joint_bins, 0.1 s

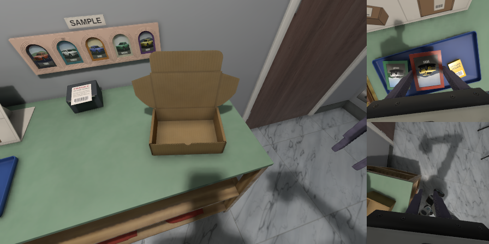R joints 73 86 -54 129 -79 106 -66, 307 -368 967, 0 -2 -100, -94 -34 1, 36. L joints 72 93 -86 63 97 -78 -19, 298 719 826, 0 0 -100, 19 -98 0, 94. Torso joints 319. Base. Head -2 50. Camera 147 -3 1284, 64 -2 -77, -4 -100 0

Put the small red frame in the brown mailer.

128 128 128 128 128 128 128 72 131 131 134 140 124 121 138 178 128 128 128 128 128 128
